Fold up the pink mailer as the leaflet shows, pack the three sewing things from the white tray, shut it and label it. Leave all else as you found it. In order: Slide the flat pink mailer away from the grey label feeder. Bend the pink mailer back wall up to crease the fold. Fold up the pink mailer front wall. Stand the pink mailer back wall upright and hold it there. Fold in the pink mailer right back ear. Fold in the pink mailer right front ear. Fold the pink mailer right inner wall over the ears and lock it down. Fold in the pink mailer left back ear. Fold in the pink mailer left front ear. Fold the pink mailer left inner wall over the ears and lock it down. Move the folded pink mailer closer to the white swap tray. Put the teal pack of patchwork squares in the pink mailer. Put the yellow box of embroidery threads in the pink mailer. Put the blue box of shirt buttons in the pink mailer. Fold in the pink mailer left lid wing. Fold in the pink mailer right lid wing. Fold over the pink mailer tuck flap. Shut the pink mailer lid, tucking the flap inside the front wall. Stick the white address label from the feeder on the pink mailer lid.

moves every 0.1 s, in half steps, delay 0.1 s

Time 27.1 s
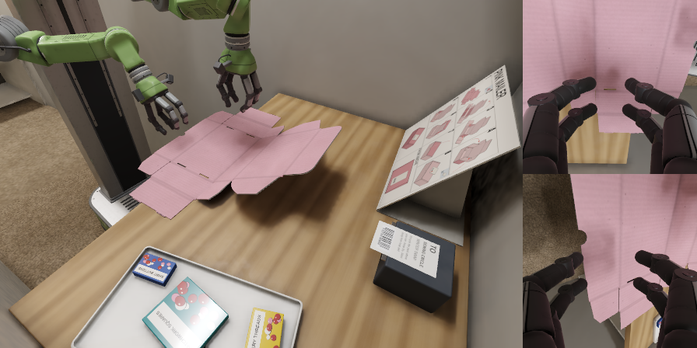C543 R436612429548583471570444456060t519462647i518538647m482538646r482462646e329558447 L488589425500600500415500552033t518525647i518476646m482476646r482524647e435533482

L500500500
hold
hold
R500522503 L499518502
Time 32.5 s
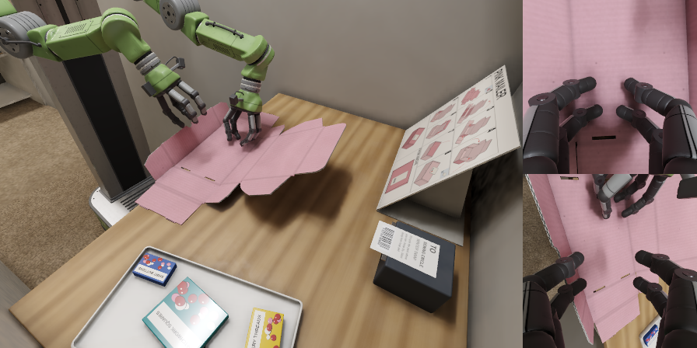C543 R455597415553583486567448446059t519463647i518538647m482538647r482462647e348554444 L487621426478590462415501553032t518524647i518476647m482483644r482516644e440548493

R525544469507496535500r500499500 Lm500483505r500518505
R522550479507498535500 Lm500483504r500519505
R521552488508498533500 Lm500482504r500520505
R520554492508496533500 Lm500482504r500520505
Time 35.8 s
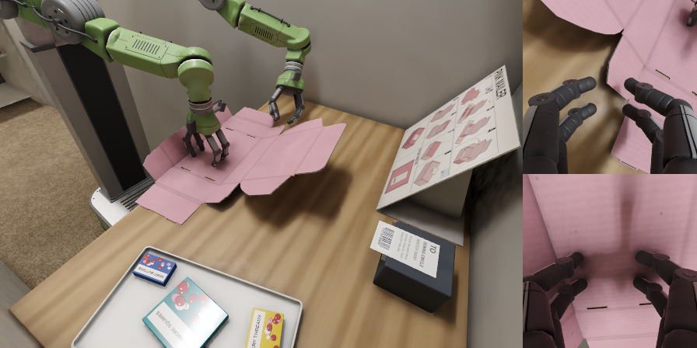C543 R465622407500600499585499447059t519462647i518538647m482538647r482462646e394540429 L523616450483577438402480502032t518524647i518476647m482476647r482525647e466536506

Ri500503501
hold
Rr500497502 Lt500517500i500487500m500509501r500513500
Rm500502500 Lt500525501i500483502m500517495r500517502
Lt500523500i500483501m500517494r500517501
Li500485500m500516494r500516500
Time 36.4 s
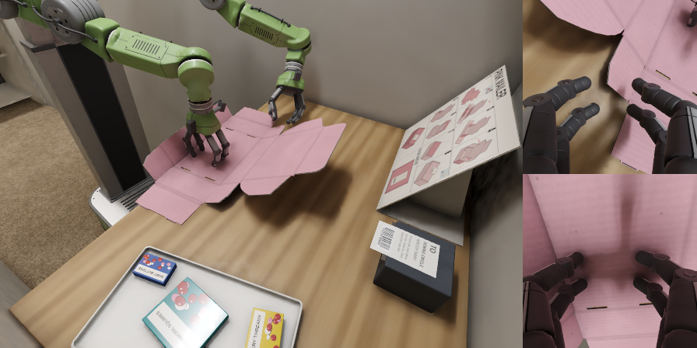C543 R465622407500600499585499447059t519462647i518538647m482538647r482462646e394540429 L523616450483577438402480502056t518538647i518467647m482483647r482534647e466536506

Li500488498m500515492r500512498
Lm500515492r500508499
Ri500503501 Lm500514491
Li500498500m500513490
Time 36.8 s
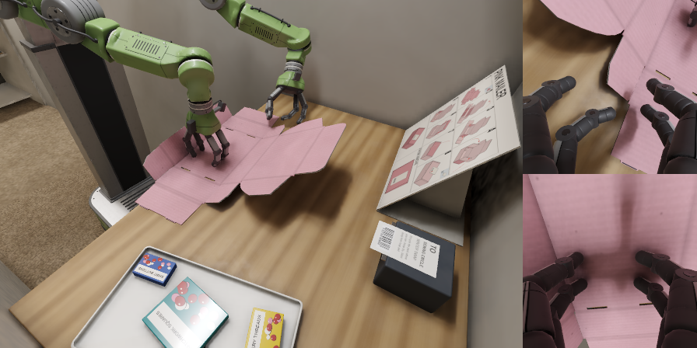C543 R465622407500600499585499447059t519462647i518538646m482538647r482462646e394540429 L523616450483577438402480502083t518550647i518451647m482503637r482550647e466536506

Rr500496502 Lm500513489
Lm500510490
Lm500507492
Ri500504501 Lm500504493
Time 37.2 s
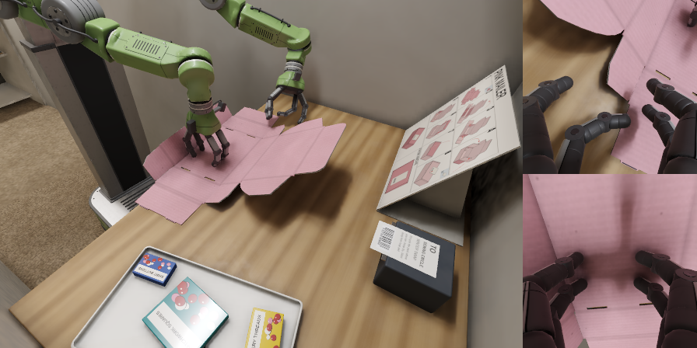C543 R465622407500600499585500447059t519462647i518538646m482538647r482462646e394540429 L523616450483577438402480502085t518550647i518449647m482518625r482551647e466536506

Lm500502494
Lm500501495
Rm500501501 Lm500501495
L490504490500498500500m500501495e487516498
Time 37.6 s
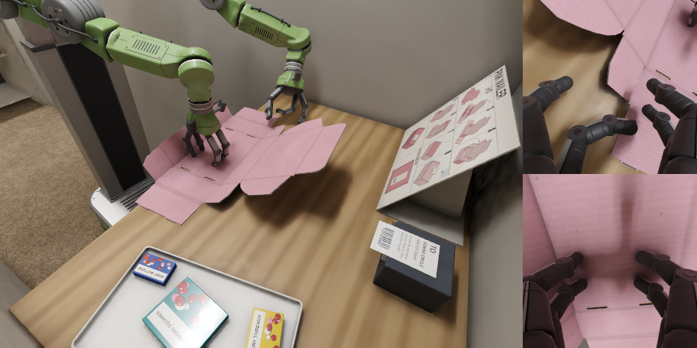C543 R465622407500600499585500447059t519462647i518538646m482538646r482462646e394540429 L523616450483577438402480502085t518550647i518449647m482522616r482551647e466536506

Rr500495502 L480506480m500500495e471532496
L467510467500496500500m500500495e459542492
Re496518502 L460512456500494500500m500500495
L453514452500494500500t500499500m500500495
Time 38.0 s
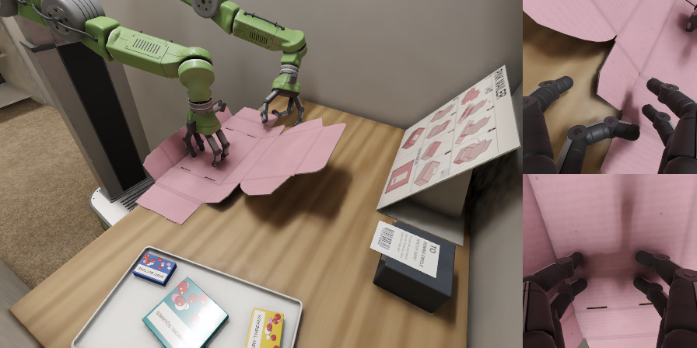C543 R465622407500600499585499447059t519462647i518538646m482538647r482462647e394539429 L519618445485577438402480500086t518551647i518449647m482523610r482551647e461542505

L453514452500494500500t500498500m500500495
L453512452499494502500t500497499m500500495
Rm500501500 L454510454499496502500t500497499m500500495
Ri500505501 L463498466498496499500t500497499m500499495
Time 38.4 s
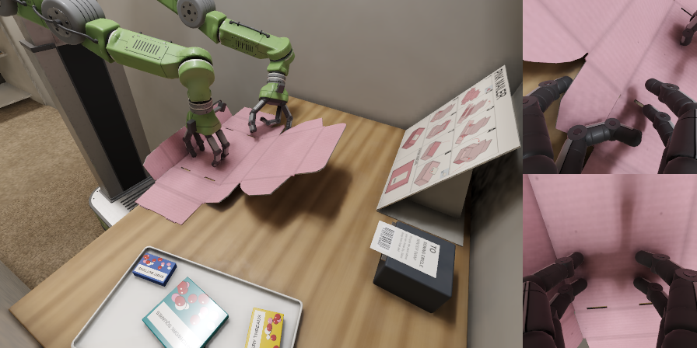C543 R465622407500600499585499447059t519462647i518538646m482538647r482462647e394540429 L509621435487577437402480496083t518548646i518449647m482523603r482551647e450549502

L471486482496498495500t500497499m500499495
L474484491497500493500i500503500
Rr500495502 L477488494497502493500t500498499i500506501
L479490492497498493500t500498499i500510501
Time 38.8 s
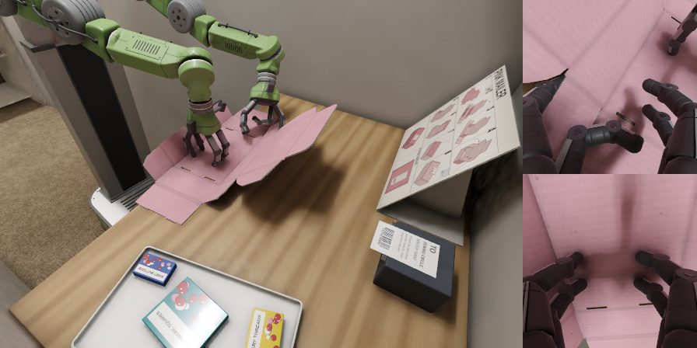C543 R465622407500600499585500447059t519462647i518538646m482538647r482462646e394540429 L503618431491576436401484495083t518545645i518446646m482522598r482551647e442553503

Ri500505502 L477492491499494492500t500498499i500512501
L477496491498492489500t500498499i500513501
L476498492497492483500t500498499i500513501
L477500494495490479500t500498499i500512501
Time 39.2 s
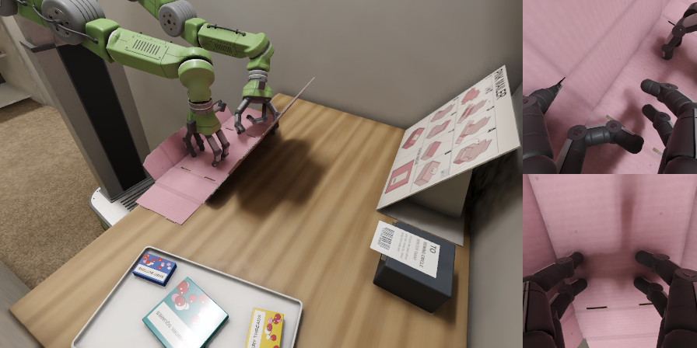C543 R465622407500600499585499447059t519462647i518537647m482538647r482462647e394540429 L500616430500575434401491490077t518542644i518449646m482522598r482551647e433557505

L477502494493492475500t500498499
Rm500499500r500494502 L480502493492492474500
Ri500505501 L481504496492492474500t500499499i500511502
L481504499492494474500t500499499
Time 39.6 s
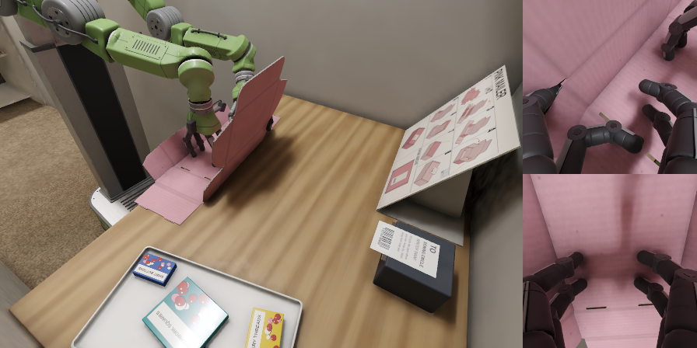C543 R465622407500600499585499447062t519462647i518540647m482539647r482462647e394540429 L496616430517570431402506482074t518540642i518450646m482522598r482551647e420562510

L481506499492498474500t500499499i500509502
Ri500502501 L486512499494500481500t500499499i500509501
Ri500501501 L490518497t500499499
L491526496t500499499i500510500
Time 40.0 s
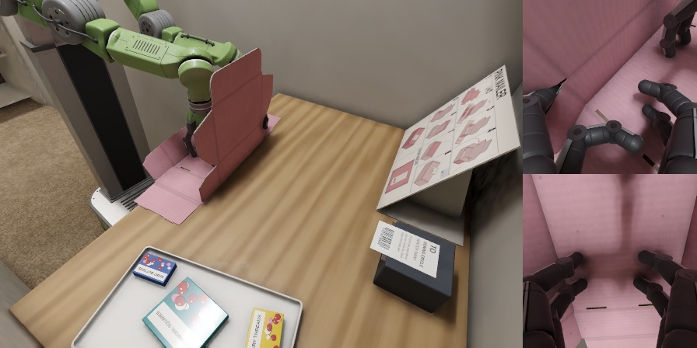C543 R465622407500600499585499447063t519462647i518541647m482538647r482463647e394540429 L494617431529562427404518478075t518539641i518449647m482522598r482551647e411566515

R489526505i500500501r500493501 L492536497t500499499i500509499
R489508502500500497500i500498501r500492501 L491538499t500499499i500508499r500502501
R489482495497498493500r500491501 Li500509499r500503501
R484452471494498488500i500495500r500491501 Li500508500r500502502
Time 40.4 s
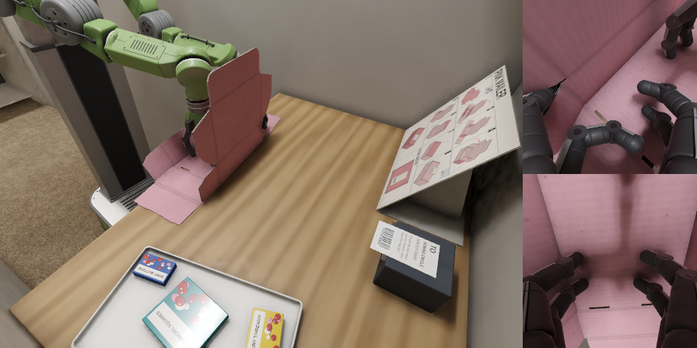C543 R463622407501600499585498447063t519462647i518542648m482538647r482462647e392541429 L494617431528561426404517478072t518538640i518449646m482522598r482550645e411567515

R479428443491498481500i500497499r500499500 L491536499i500507502r500501503
R466436421491498481500r500504499
R462452406488498482500r500506499
R461464400488498482500
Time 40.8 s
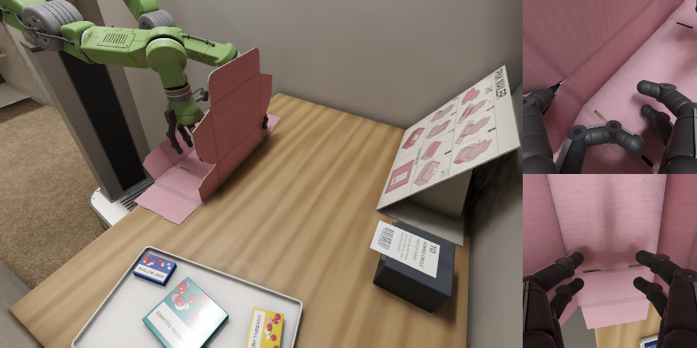C543 R457608392515598491585482450059t519462647i518538647m482538647r482460647e378546428 L494617431527562426404517478074t518537640i518448646m482522598r482549647e411567515

R460468398488498482500
R462468396490498483500
R465470398490498483500
R485484398488498482500
